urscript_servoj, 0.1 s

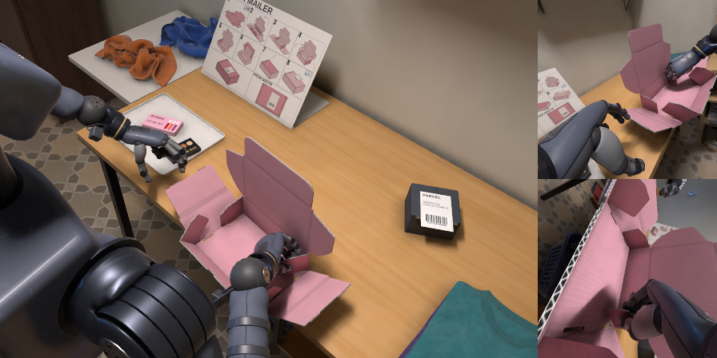R joints -5 23 -28 117 -7 -52 -23, 470 -166 823, 51 -41 -76, 63 78 1, 0, tips 16 38 124, 21 50 124, 4 49 124, -12 50 120, -28 49 109. L joints 77 65 -114 99 -23 19 113, 478 206 888, -8 -43 -90, -72 65 -25, 73, tips 15 -3 125, 23 -90 125, 6 -91 125, -10 -40 66, -22 -39 60. Torso joints 752. Base. Camera -72 -449 1752, 58 37 -73, 57 -82 4
servoj([-0.0951, 0.4089, -0.4889, 2.0387, -0.1203, -0.9121, -0.4093]) # right
rq_move(255) # right
set_thumb([0.016, 0.038, 0.124]) # right
set_index([0.021, 0.050, 0.124]) # right
set_middle([0.004, 0.049, 0.124]) # right
set_ring([-0.012, 0.050, 0.120]) # right
set_little([-0.028, 0.049, 0.109]) # right
servoj([1.3400, 1.1273, -1.9824, 1.7358, -0.4093, 0.3357, 1.9724]) # left
rq_move(62) # left
set_thumb([0.015, -0.003, 0.125]) # left
set_index([0.023, -0.090, 0.125]) # left
set_middle([0.006, -0.091, 0.125]) # left
set_ring([-0.010, -0.040, 0.066]) # left
set_little([-0.022, -0.039, 0.060]) # left
set_torso([0.752])
set_base([0.000, 0.000, 0.0000])

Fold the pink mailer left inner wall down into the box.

servoj([-0.0966, 0.4098, -0.4862, 2.0152, -0.1132, -0.8989, -0.4036]) # right
set_thumb([0.026, 0.065, 0.111]) # right
set_index([0.020, 0.041, 0.121]) # right
set_middle([0.005, 0.034, 0.115]) # right
set_ring([-0.013, 0.049, 0.119]) # right
servoj([1.1888, 1.1945, -1.8749, 1.7673, -0.2928, 0.2613, 1.9183]) # left
rq_move(61) # left
set_index([0.023, -0.091, 0.125]) # left
set_middle([0.006, -0.090, 0.125]) # left
set_ring([-0.010, -0.040, 0.067]) # left
set_little([-0.021, -0.040, 0.059]) # left
set_base([0.000, 0.000, -0.0005])
